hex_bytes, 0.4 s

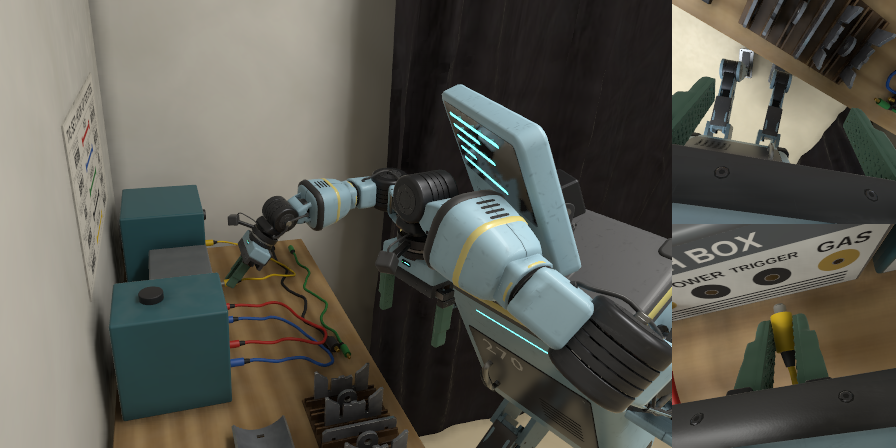R -232 691 1183, -57 80 -19, -30 1 95, 17. L 139 483 728, 0 100 0, -59 0 81, 110. Base. Camera 1615, 2 41 91, 100 -4 0

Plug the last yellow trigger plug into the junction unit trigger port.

8337F98247F98477FBFFF800800800800800800000800800800
